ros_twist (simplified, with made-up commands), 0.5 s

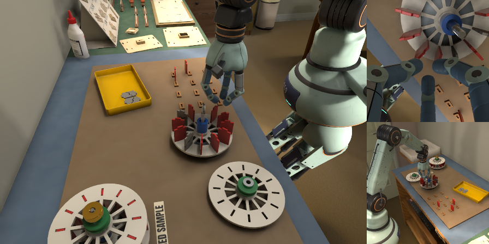R 367 300 130, 1 4 -100, 66 -75 -2, 14, tips 0 -16 147, 13 8 146, -13 8 146. Base. Camera 444 801 487, 3 -75 -66, -100 -4 0

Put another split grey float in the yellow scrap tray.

twist: {linear: {x: 0.085, y: -0.051, z: -0.043}, angular: {x: -0.06, y: -0.01, z: 1.41}}
gripper: {position: 0.015}
thumb: {thumb_x: 0.000, thumb_y: 0.000, thumb_z: 0.000}
index: {index_x: 0.002, index_y: -0.001, index_z: 0.000}
middle: {middle_x: -0.002, middle_y: 0.000, middle_z: 0.000}
cmd_vel: {linear: {x: 0.000, y: 0.000}, angular: {z: 0.000}}
